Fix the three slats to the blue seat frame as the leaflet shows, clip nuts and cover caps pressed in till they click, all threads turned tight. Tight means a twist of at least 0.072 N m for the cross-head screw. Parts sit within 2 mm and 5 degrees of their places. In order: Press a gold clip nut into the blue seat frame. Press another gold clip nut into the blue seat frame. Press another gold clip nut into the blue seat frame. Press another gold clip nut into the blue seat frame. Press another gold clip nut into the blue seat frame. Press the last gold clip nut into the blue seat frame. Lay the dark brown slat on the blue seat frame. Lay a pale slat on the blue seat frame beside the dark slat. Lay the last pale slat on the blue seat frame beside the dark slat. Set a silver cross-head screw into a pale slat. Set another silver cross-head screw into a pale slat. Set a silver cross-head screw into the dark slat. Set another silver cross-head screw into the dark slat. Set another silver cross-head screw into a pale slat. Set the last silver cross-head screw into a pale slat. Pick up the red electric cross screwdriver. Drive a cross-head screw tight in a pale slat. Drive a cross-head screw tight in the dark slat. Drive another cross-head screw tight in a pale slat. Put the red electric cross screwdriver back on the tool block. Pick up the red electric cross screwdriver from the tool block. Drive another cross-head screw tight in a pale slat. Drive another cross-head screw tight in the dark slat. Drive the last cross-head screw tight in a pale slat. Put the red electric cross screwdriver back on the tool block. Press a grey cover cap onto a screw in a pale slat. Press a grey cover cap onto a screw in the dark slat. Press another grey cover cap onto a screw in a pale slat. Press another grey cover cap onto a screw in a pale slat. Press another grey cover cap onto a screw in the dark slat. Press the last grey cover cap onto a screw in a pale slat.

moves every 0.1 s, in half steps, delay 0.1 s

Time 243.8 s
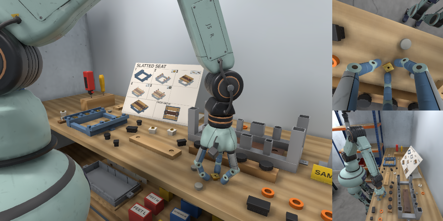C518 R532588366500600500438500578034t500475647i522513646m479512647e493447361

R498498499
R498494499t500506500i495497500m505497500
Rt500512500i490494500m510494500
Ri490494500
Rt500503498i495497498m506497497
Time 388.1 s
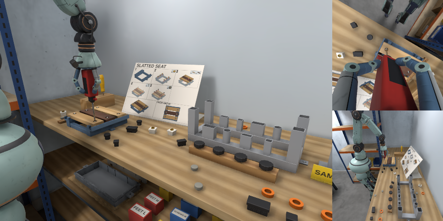C518 R423544448497600504424495565039t500476643i526513645m476516645e389417400

hold
hold
hold
R500504500500502500500
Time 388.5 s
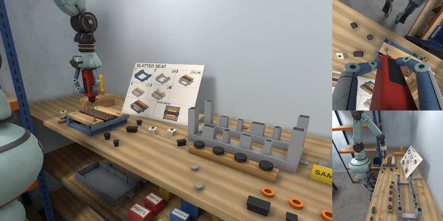C518 R423544448497600504425495566039t500476643i526513645m476516645e389417400

Rt500538474i451473455m548471454
hold
hold
R498504499500502500500
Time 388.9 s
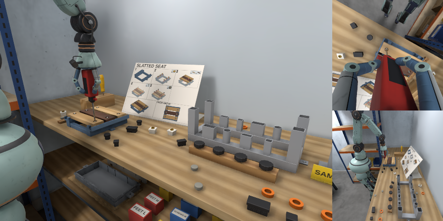C518 R423544448497600504425495566039t500476643i527513645m476516645e389417400

hold
hold
R500504500500502500500
hold
